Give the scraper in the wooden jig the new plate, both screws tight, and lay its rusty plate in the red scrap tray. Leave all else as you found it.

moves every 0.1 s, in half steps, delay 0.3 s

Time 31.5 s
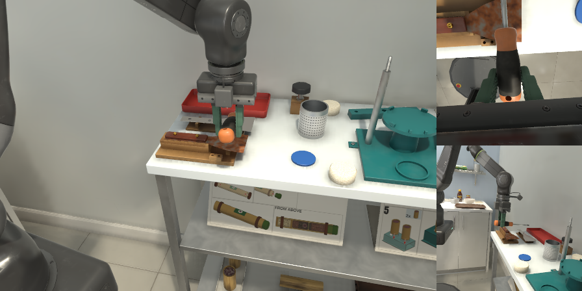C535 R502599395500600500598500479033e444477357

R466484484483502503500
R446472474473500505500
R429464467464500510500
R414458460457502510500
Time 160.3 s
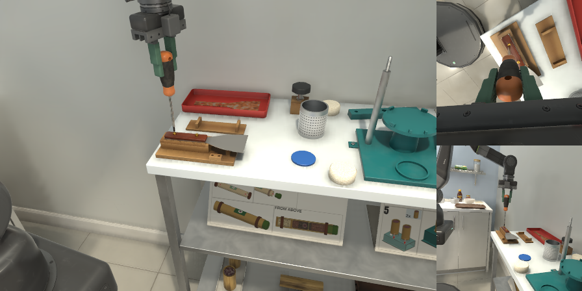C535 R468572420500600500552500586031e423470352

R498508498502544500500
R498502498502590500500
R496502497500612500500
R496500497500616500500
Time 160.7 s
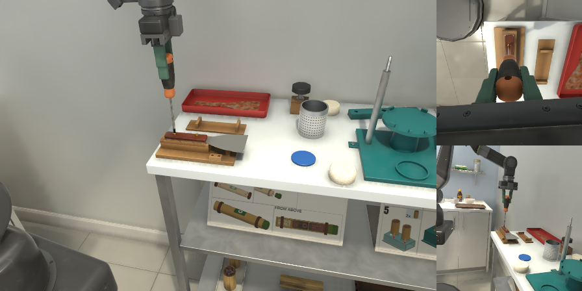C535 R468574420500600500520500598031e423471353

R496498497500616500500
R496496497500616500500
R496496499500616500500
R496496499500614500500
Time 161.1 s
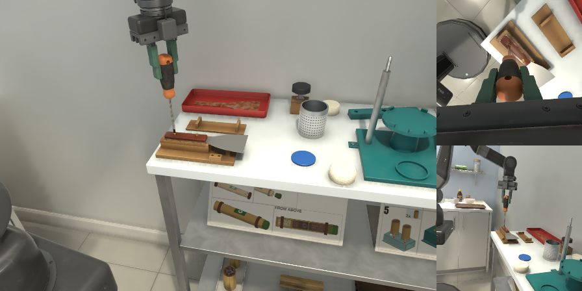C535 R468574419500600500585500553031e423470352

R496500499500614500500
R496502499502614500500
R498502500502614500500
R498502502500616500500
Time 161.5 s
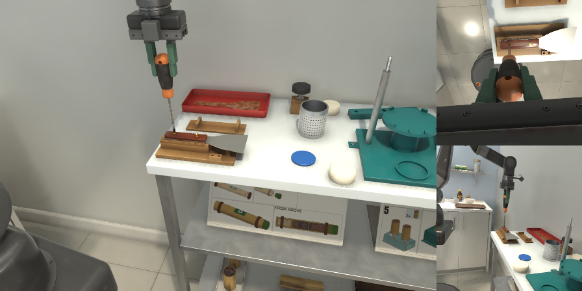C535 R467574420500600500595500469031e422470352

R498502502500616500500
R498502502500614500500
R500502502502614500500
R500502502502616500500
